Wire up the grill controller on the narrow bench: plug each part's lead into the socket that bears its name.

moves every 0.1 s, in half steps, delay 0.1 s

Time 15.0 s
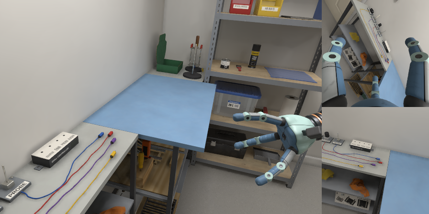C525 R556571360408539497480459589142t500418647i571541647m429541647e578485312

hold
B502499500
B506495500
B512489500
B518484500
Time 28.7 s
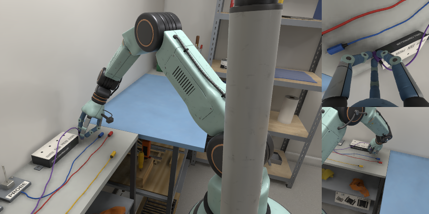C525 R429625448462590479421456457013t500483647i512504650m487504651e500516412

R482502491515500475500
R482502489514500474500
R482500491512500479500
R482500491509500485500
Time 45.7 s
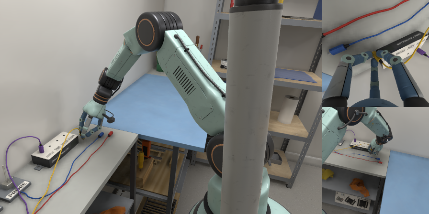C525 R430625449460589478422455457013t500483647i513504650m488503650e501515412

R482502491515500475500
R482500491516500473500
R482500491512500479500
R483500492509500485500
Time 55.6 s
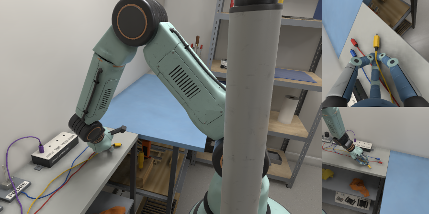C525 R457631437510574566489567427000t500494648i505504649m495502649e490509384

R499498503502538499500t500499496i497497493m504499493
R497498503502544499500t500488498i511505497m490507497
R496498502502546499500t500487500i512506499m489508499
R498498501502546499500t500490501
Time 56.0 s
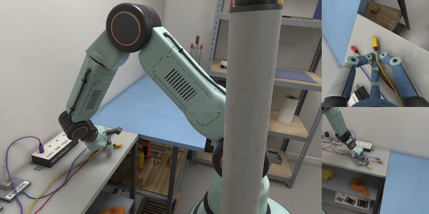C525 R457631437530573561468568434007t500487645i509505645m491505645e485514386

R499498503502548499500
R497500503502546499500
R497500503502536499500
R499500503502526499500
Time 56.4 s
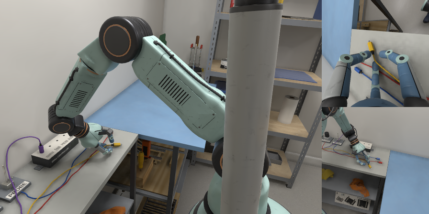C525 R457630437549573548448569449023t500480646i517510647m483510647e481521389

R501498502502514499500
hold
hold
hold
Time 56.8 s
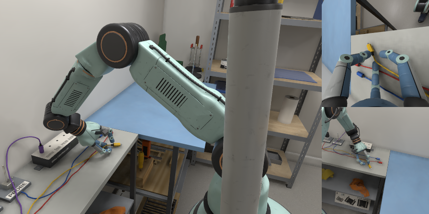C525 R457630437553572544444570454024t500480646i517510647m483510647e480522390

R507500506499510498500
R513498514499522498500
R517496518502528499500
R520496519502532499500
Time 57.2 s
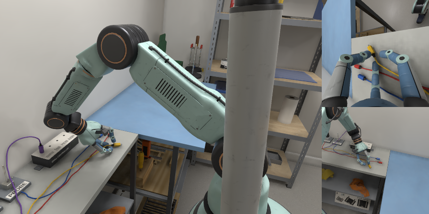C525 R459630439557572540442570458024t500480646i517510647m483510647e480524392

R522498519501532497500
R520500519499528498500
R515508513500516500500
R510516507
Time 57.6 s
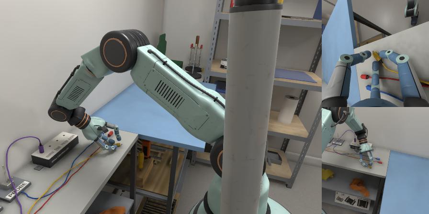C525 R464629443566571525434571474024t500480646i517510647m483510647e481528398

R505512502500502500500
hold
hold
R500502500i500501500m499500500
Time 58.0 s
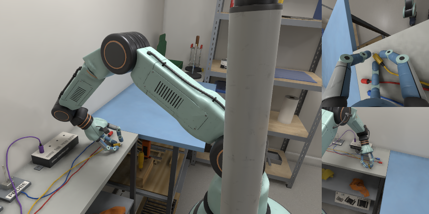C525 R465631443566571524434571475023t500480646i517509647m483510646e480529399

R500504500
R500504500
Rm499501501
Ri501502500m499502501
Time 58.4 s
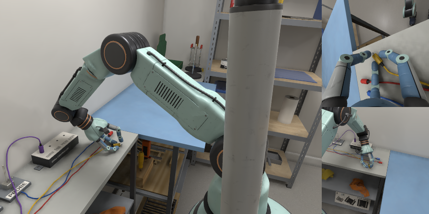C525 R465632443566571524434571475023t500480646i517509646m483509646e480529399

Ri501503500
Rt500503500i491496500m509496500
Ri490496501m510496501
Ri492497501m508497501
Ri495501500m505501500
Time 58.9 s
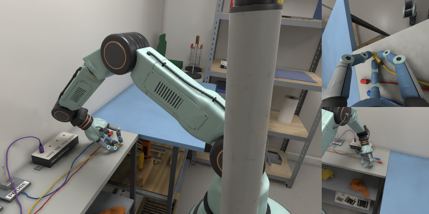C525 R465632443566571524434571475015t500482646i513506648m487505648e480529399

hold
Rm505503499
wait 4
R498482501499500503500
R494464501497498508500
R479464507490496522500
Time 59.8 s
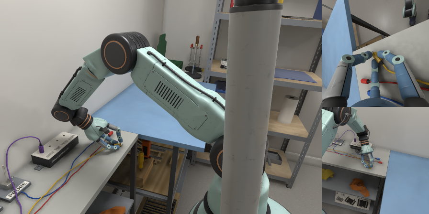C525 R464629443565572524433569475016t500483646i514507649m487507649e482525398

R466474511484496536500i495499498m505499498
R458480515479496545500
R454482515475496551500
R457484516475496551500m505500498
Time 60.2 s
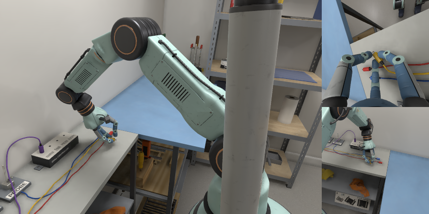C525 R457625445546587517419549467016t500483646i514508649m487507649e488518399

R457486516475494551500
R457488516476494553500
R456492514476494553500
R458500513475496551500
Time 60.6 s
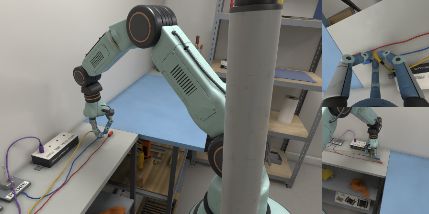C525 R445622448504600499410503457016t500483646i514507649m487508649e499510403

R461508511475496551500
R467516509476494548500
R472520506480496542500
R478518504485498534500
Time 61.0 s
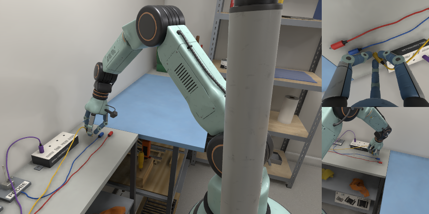C525 R436623450469593482417464457016t500483646i514507649m487508649e502513411

R486514502489498525500
R493508499
R497504499
hold
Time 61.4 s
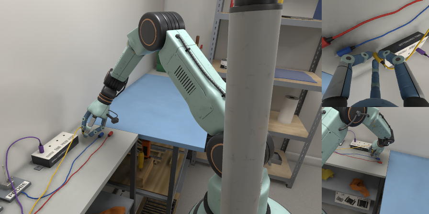C525 R433625451456587477424451458016t500483646i514507649m487508649e503515414

hold
hold
hold
R501500497
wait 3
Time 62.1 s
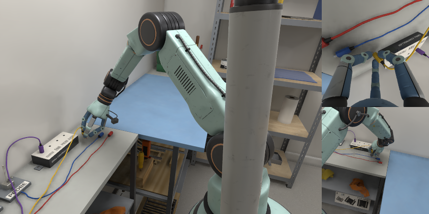C525 R433626450456587476424450458016t500483646i514507649m487508649e503515413

R495500498
R489500496501500497500
R489502494504500494500
R486504493505500491500
R485504491509500485500
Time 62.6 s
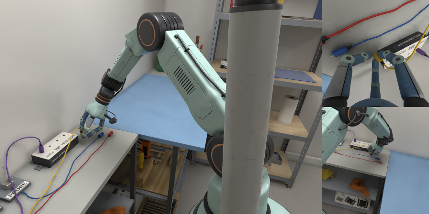C525 R431626449459589478422453458016t500483646i514507649m487508649e501516412

R485502491512500479500
R485500491515500475500
R485500491514500474500
R483500492512500479500
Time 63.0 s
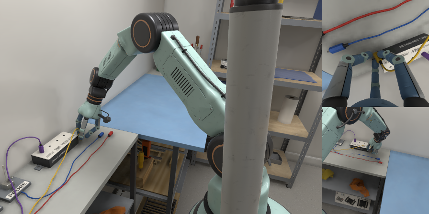C525 R428627448474596486416470454015t500483646i514506649m487507649e496517408

R484500494509500485500
R489500494505500491500
R494500496i497498499m504500499
hold
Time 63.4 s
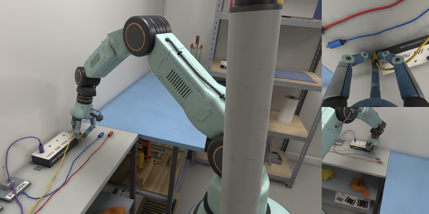C525 R426627447484598491414481453013t500482647i512506648m489506648e493518406

R497500497t500502500i497500499m503502500
hold
Rt500504499m503503500
Rt500505498
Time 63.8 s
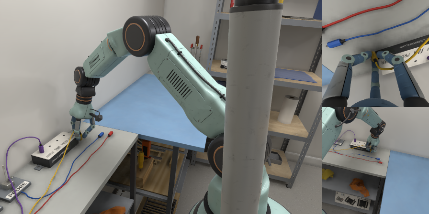C525 R426626447484598491414481453013t500482647i512505648m490505648e493518406

Rt500505498i492497496m508496496
Rt500513494i482491489m518490489
R499500498t500520489i473486481m526486481
R502500499t500523487i471485478m529485477
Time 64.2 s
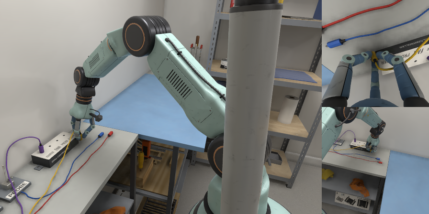C525 R426627447484598491414481453009t500483647i510504647m491504647e493518406

R504500500m528485478
R506500504t500520490i475487482m525487481
R509496505t500516492i480489486m521489485
R511482506500504500500
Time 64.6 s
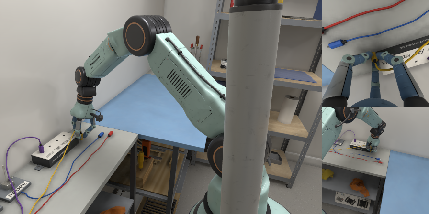C525 R427626447483598491414481453008t500484646i509504647m491505647e494517406

R511464506500512500500m521488486
R507446501500526500500
R497438493500542500500
R480448476500552500500
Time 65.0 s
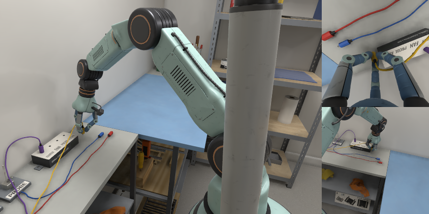C525 R428616447482598495406481470009t500484646i509504647m491505647e498511403

R464470460500554500500t500517491i478488485m522487484
R449488447500556500500t500519490i476487483m524486482
R441496439500556500500t500521488i474486480m527485479
R443502438500554500500t500522488i473485479m528484478
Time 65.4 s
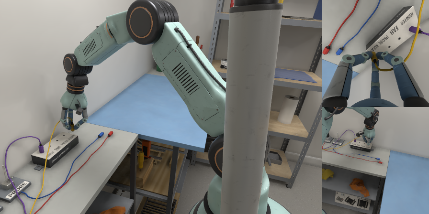C525 R420612439481598501402481506008t500484646i509505647m491505647e497508397

R448502445498548501500
R457504458498532501500
R469506475500516500500
R484506490t500516492i479489486m521488485
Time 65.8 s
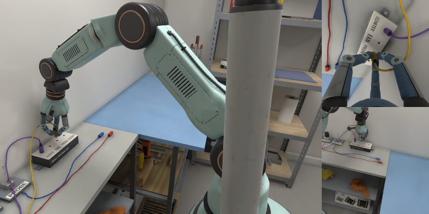C525 R409612428483598507408481534008t500484646i509505647m491505647e491511392

R496502495499502503500i480489487m521488486
Ri480489486
hold
hold
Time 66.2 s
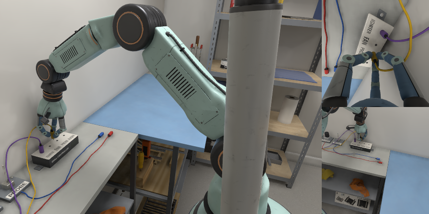C525 R408613427482598507409481536009t500484646i509505647m491505647e490512391

hold
R499498503
hold
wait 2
R490510492497500497500
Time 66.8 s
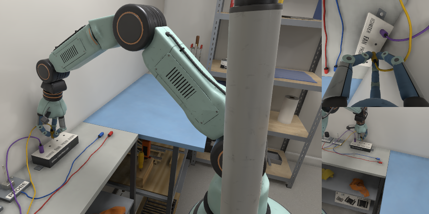C525 R408613428482598507409481536009t500484646i509505647m491505647e490512391

R481520482491500495500
R486526484492500497500
R496522495
R500514500
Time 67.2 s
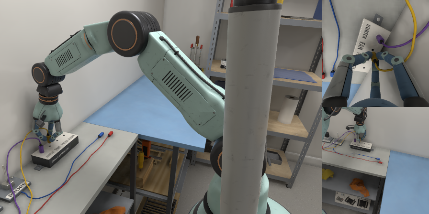C525 R405617425484599502408484536009t500484646i509505647m491505647e486516392

R500508500
R498504496
R499502494
R499502494
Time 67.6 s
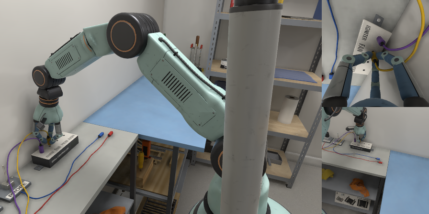C525 R405618425484599502408484536009t500484646i509505647m491505647e486516392

hold
hold
R501502502
R502504504
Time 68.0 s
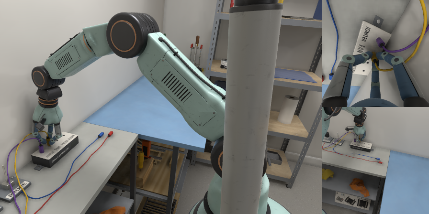C525 R405619424484599502408484536009t500484646i509505647m491505647e486516392

R500504504
R501506502i478488485m522487484
R500508500t500519490i476487483m524486482
Rt500521489i474486480m527485479
